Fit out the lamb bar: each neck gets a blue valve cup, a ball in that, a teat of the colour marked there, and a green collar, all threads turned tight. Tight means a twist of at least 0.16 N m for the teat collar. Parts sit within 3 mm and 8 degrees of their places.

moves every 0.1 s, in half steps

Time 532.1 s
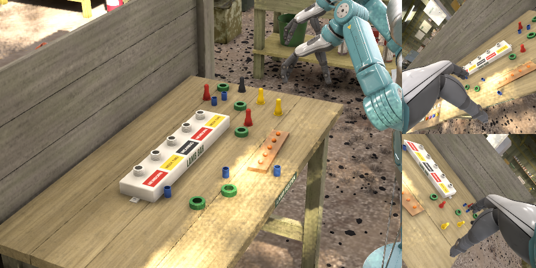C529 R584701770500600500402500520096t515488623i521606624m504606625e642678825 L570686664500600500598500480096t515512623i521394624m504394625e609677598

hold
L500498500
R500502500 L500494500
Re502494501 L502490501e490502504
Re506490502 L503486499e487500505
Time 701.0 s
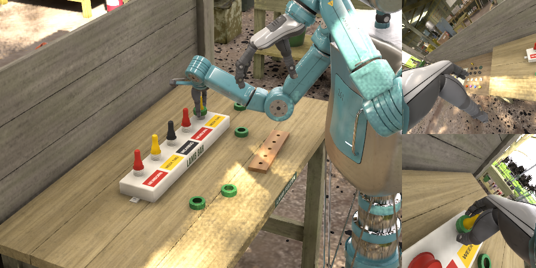C529 R494752749500600500504500600052t514513625i523580626m506580626e560728707 L533639562500600500597500525096t515512623i521394624m504394625e591641528

R502500501500390500500t501500500e583538561
R501500503500388500500m500499500e580524588
R499500502500388500500
R500500500498388499500
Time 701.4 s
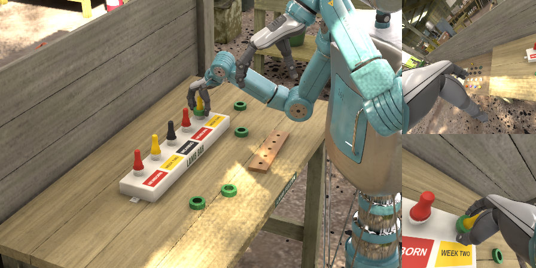C529 R494752748500600501429500570052t515513625i523580626m507581626e577734722 L533639562500600500597500525096t515512623i521394624m504394625e591641528

R502500501498388499500
R501500503498388499500
R500500504498390499500
R498500504498390499500
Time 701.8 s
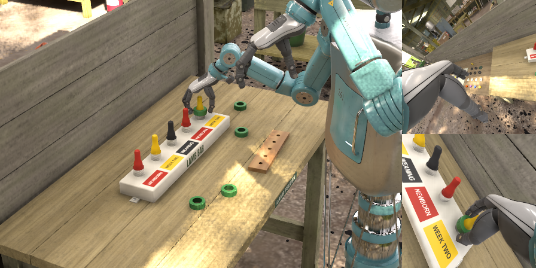C529 R494752748501600501400501494052t515513625i523580626m507580626e583728741 L533639562500600500597500525096t515512623i521394624m504394625e591641528

R498498504498388499500
R498498504498388499500e447442553
R498498504498388499500
R498498504498396499500
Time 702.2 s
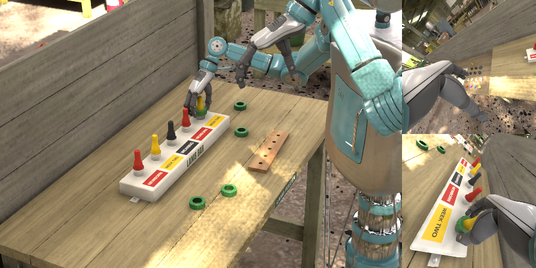C529 R494752748500600501438501422052t515513625i523580626m507580626e574716754 L533639562500600500597500525096t515512623i521394624m504394625e591641528

R500496504497436501500
R501498503497476501500
R501500503500496500500
hold
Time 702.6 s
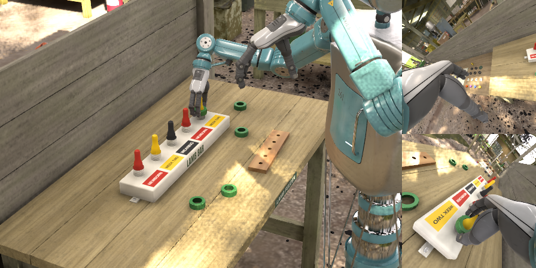C529 R494752748500600500463499407052t515513625i523580626m507580626e567711755 L533639562500600500597500525096t515512623i521394624m504394625e591641528

hold
hold
R501500498500504500500t500505500i500495500m500494500
R501500498500506500500
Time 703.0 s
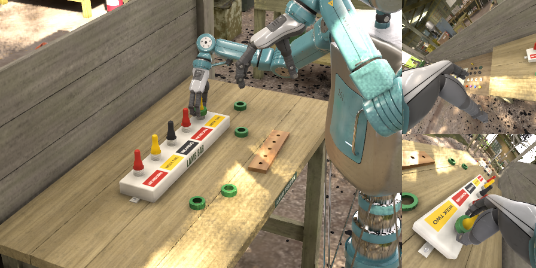C529 R494751749500600500462500408050t515514625i523580626m507579626e567711755 L533639562500600500597500525096t515512623i521394624m504394625e591641528

R500502500500506500500t500505500i500495500m500494500
R499502502500508500500t500505500i500495500m500496500
R500500500500516500500t500503499i500498499m500498499
R500500500500530500500t501508498i500497499m500495498
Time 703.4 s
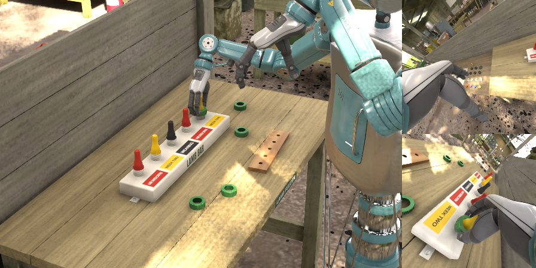C529 R494752748500600500452500412042t515517624i524574625m507575626e569712755 L533639562500600500597500525096t515512623i521394624m504394625e591641528

R500502500500562500500t501513498i500495499m499493498e547538487
R500500500500594500500
R500500500500608500500t501513498i499494499m500492498
R500500500500612500500m500492498e548554449
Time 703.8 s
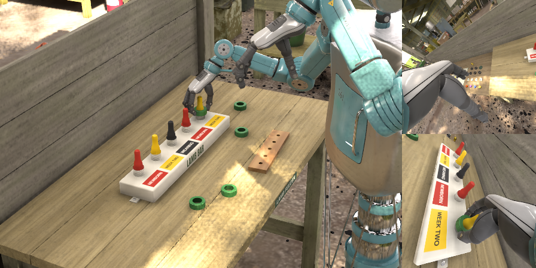C529 R494752749500600500412501452040t515519624i524574625m506574626e581721751 L533639562500600500597500525096t515512623i521394624m504394625e591641528

R500500500500612500500
R500500500500612500500
R500500500500614500500e486540411
R500500500500614500500
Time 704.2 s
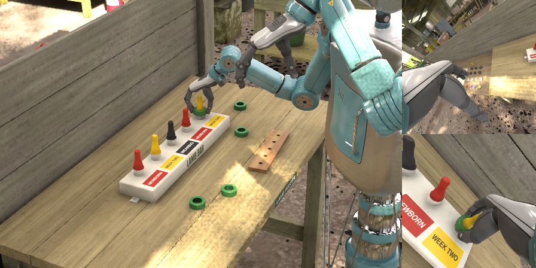C529 R494752749500600500410500543040t515519624i524574625m506574625e583731735 L533639562500600500597500525096t515512623i521394624m504394625e591641528

R500500500500612500500
R500500500500612500500
R500500500501614498500
R501500498501614498500
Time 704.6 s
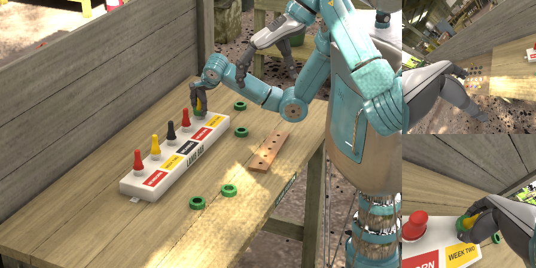C529 R494752749499600499472501596040t515519624i524574625m506574625e570733716 L533639562500600500597500525096t515512623i521394624m504394625e591641528

R501500498501612498500e414460448
R500500500501612498500
R500500500501612498500
R500500500501604498500e412426471
